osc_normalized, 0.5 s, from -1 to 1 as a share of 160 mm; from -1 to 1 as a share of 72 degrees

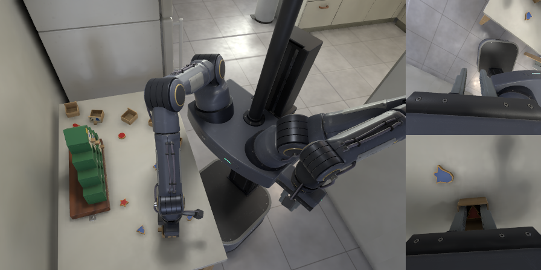R 472 91 20, 0 0 -100, 62 78 0, 26. L 236 324 294, 0 0 -100, 0 -100 0, 25. Base. Camera 661 361 1012, -45 -41 -80, -73 67 7

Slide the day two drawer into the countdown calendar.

[0.001, 0.000, 0.101, 0.000, 0.000, 0.000, 0.53, 0.000, 0.000, 0.000, 0.000, 0.000, 0.000, 0.55, 0.000, 0.000, 0.000]
